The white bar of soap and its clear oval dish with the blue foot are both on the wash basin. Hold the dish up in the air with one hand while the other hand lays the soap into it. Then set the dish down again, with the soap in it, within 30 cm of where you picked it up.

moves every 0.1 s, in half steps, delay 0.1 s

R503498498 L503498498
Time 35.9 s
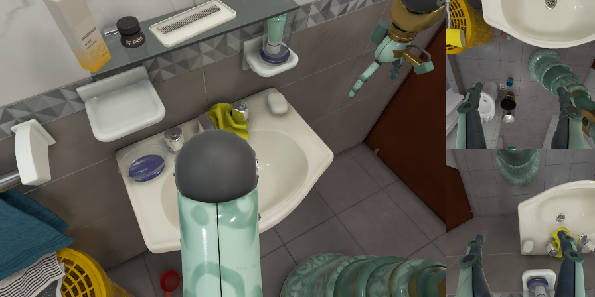C556 R564591341500600500411500454083t500451596i500549597e625555356 L497593276500600500589500546083t500550596i500451597e507570217

hold
Le497504507
L503498500
R503498500 Le497514510
R503500500t500503500i500496500 Lt500497500i500505500
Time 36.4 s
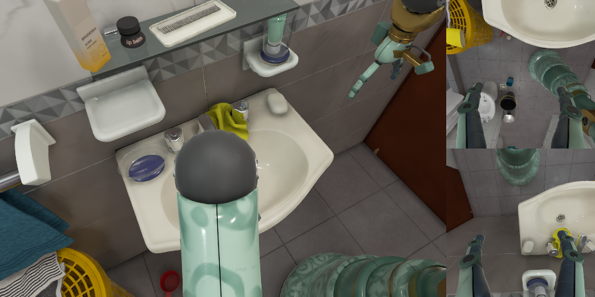C556 R564590341500600500411500454083t500451596i500549597e625555355 L497593276500600500589500546083t500550596i500451597e507572217

R500506503504502502500t500511500i500489500 L498508501507496503500t500488500i500512500
R495514511505502504500t500513503i500483504 L492522506513492505500t500488500i500512500
R488526518509504506500t500500499i500499500 L484540512525486507500t500490500i500511500
R483536524513508508500t500500499i500498499 L475556520534480510500t500493500i500511500
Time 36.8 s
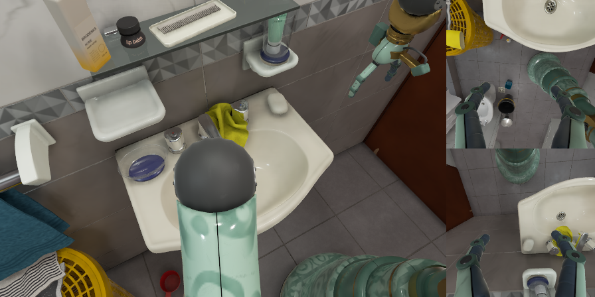C556 R562593343498600503411500455065t500461598i500538599e624557356 L495596277498600507587499550065t500538597i500462597e509577215

R478546531518510512500i500503497 L464566526540474511500t500494500i500511500
R473554539522510514500t500503499i500500498 L456570531541472513500t500495500i500511500e527548483
R473558541524510513500t500509501i500488501 L449568539542474514500t500495500i500511500e520542493
R470558541524512513500t500527498i500462494 L441566545542476514500t500494500i500512500
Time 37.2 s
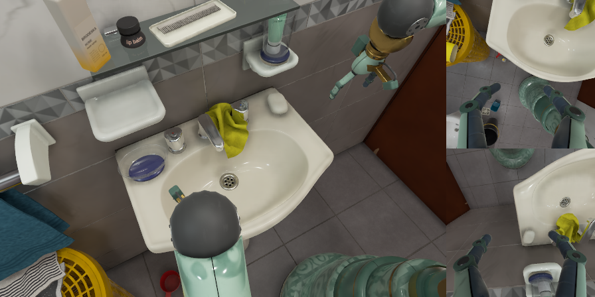C556 R557602350492599515408498461068t500460596i500539597e623561356 L487609282488594531578490562048t500532597i500473597e514584212

R470558541522512514500t500506501i500490501 L434560549541476513500t500492500i500505500
R470558541522510514500t500493499i500511499 L430552553537478510500t500492500i500506500
R470560541522510514500 L427542557531480510500t500489500
R470560541524512513500t500491499 L425536556529482509500t500491497i500517494
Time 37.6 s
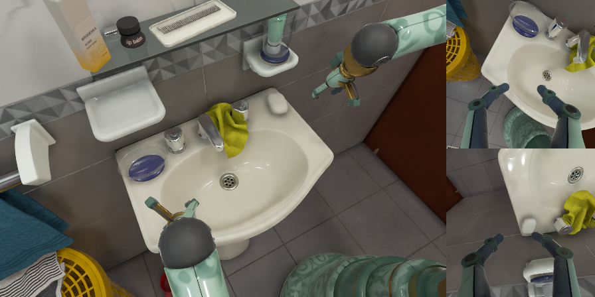C556 R549617360484592535405495469049t500468597i500528598e618569354 L470624295471578555566475571029t500523597i500483597e512589217

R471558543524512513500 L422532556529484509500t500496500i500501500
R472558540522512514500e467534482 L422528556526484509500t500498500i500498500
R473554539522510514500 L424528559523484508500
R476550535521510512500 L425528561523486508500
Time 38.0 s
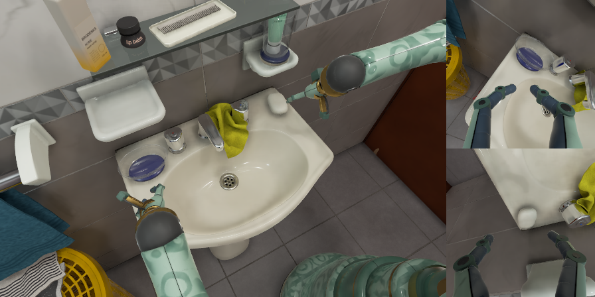C556 R542630370480583551403491476064t500462596i500537597e611577350 L452631308459564565559465573018t500516596i500487596e508597232

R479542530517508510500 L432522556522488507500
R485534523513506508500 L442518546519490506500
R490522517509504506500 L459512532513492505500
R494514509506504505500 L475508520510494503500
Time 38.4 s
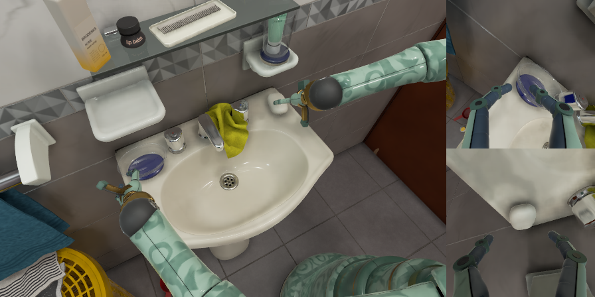C556 R538639376477575562403487480064t500462596i500538597e606583346 L438637320451552570555456571020t500516596i500485596e509603252

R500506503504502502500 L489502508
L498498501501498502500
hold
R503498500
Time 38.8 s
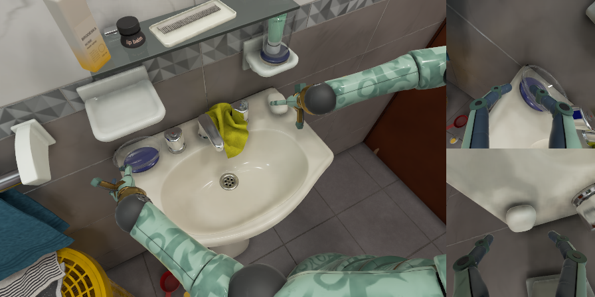C556 R537640377477574564403486481064t500462596i500538597e605584345 L435638322449550570554455571020t500516596i500485597e509603257

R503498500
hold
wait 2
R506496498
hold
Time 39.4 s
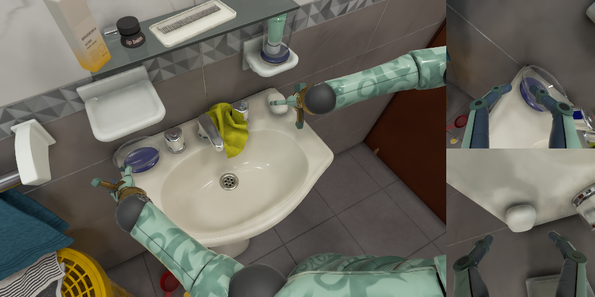C556 R537640378477574564403486481064t500462596i500538597e605584345 L435638322449550570554455571020t500516596i500485596e509603257

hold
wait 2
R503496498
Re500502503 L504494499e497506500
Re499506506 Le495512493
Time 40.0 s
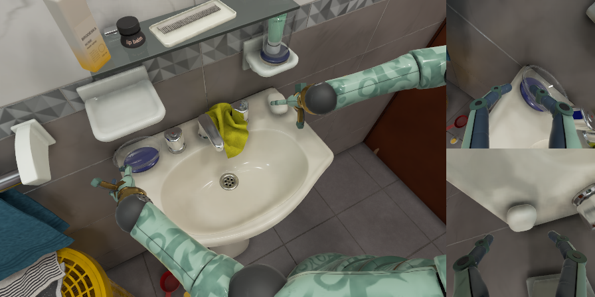C556 R537640377477574564403486481064t500462596i500538597e606584346 L435637322449550570554455571020t500516596i500485596e509603256

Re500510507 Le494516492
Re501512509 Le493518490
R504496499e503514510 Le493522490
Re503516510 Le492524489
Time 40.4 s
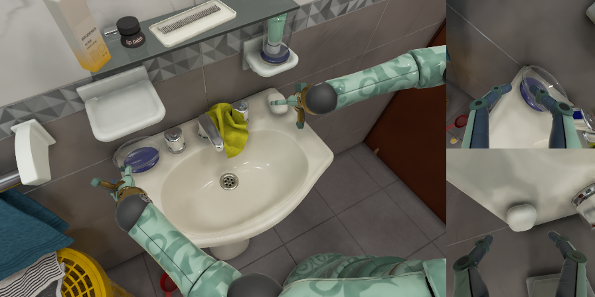C556 R537640377477574564403486481064t500462596i500538597e606586348 L435637322449550570554455571020t500516596i500485597e507606254

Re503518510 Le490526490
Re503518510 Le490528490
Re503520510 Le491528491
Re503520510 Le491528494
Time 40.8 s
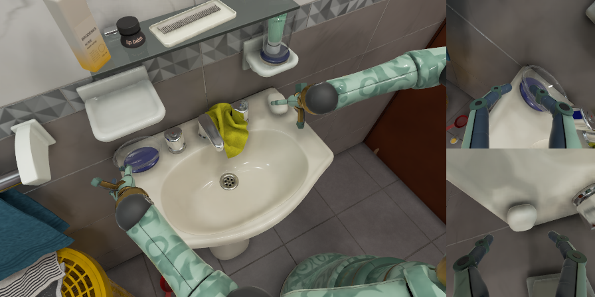C556 R537640377477574564403486481064t500462596i500538597e608589351 L435637322449550570554455571020t500516596i500485597e506612250

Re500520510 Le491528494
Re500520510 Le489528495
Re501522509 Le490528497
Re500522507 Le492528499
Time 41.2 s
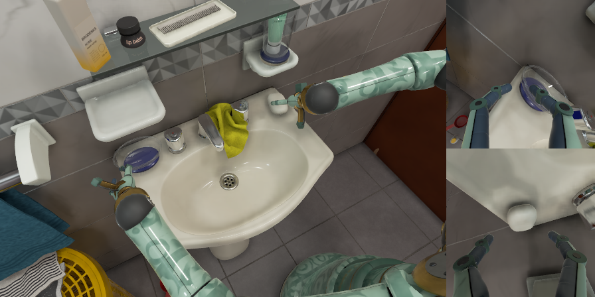C556 R537640378477574564403486481064t500462596i500538597e609595354 L435637322449550570554455571020t500516596i500485597e503619248

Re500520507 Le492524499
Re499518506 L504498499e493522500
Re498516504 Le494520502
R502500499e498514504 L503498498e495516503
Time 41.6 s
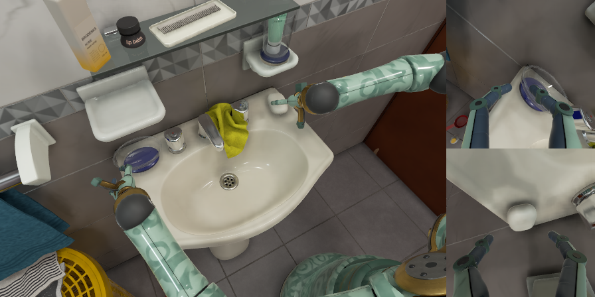C556 R537640377477574564403486481064t500462596i500538597e610598355 L435637322449550570553455571020t500516596i500485597e501624246

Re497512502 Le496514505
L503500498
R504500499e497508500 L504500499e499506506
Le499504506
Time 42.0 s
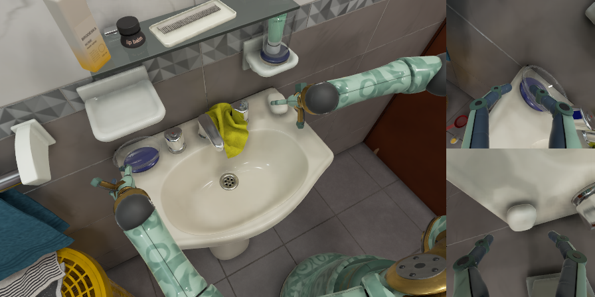C556 R537640377477574564403486481064t500462596i500538597e610599356 L435637322449550570554455571020t500516596i500485597e501625246

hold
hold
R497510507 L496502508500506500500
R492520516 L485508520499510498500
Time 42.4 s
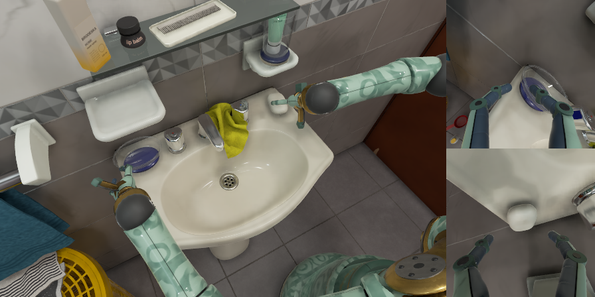C556 R537640378477574564403486481064t500462596i500538597e609601356 L435637322449550570554455571020t500516596i500485597e501626248

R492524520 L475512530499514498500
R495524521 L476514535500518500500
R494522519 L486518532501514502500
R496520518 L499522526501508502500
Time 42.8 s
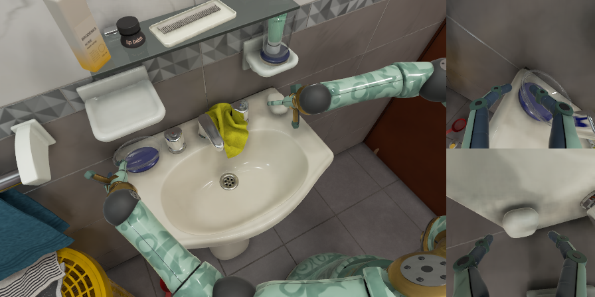C556 R535645382478574564403486481064t500462596i500538597e608603355 L430640328457550575560454566020t500516596i500485597e500625259

R497520517 L504522517500504500500
R498518514 L507518510
L507510503
R503502500
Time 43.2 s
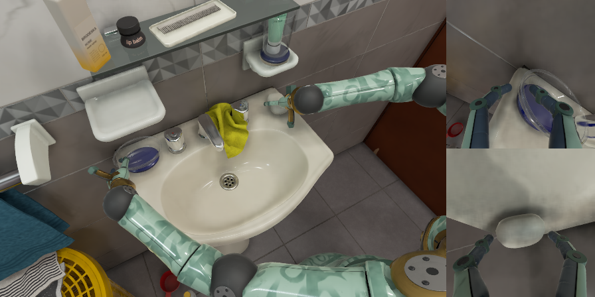C556 R534650386477574564403486481065t500462596i500538597e606606354 L430646333460550577563454563020t500516596i500485597e501626265

L504498499
L504498499
hold
hold
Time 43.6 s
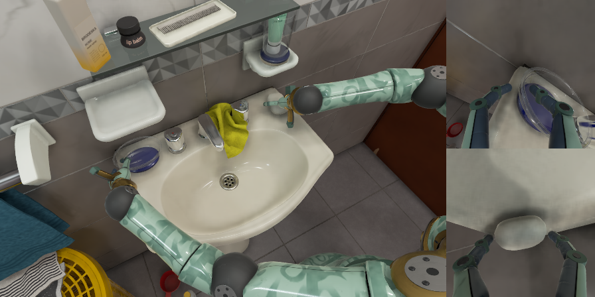C556 R534650386477574564403486481065t500462596i500538597e606606354 L430646333460550577563454563020t500516596i500485597e501626266

L505496497
L508494497
L508494497
hold
hold
